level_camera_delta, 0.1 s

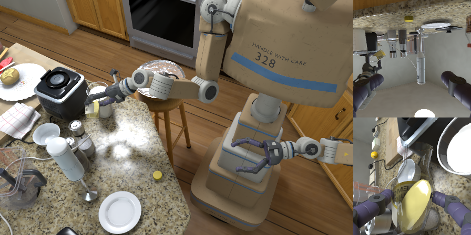R -313 843 668, -85 52 -6, 43 76 48, 46, tips 0 -31 145, 0 31 146. L 212 870 456, -98 18 -5, 5 0 -100, 76, tips 0 47 146, 0 -46 147. Camera 1024, 0 81 58, 100 0 0

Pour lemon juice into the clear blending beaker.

R500499501498500500485t500535485i500452475 L500500500500500500499t500500500i500500500
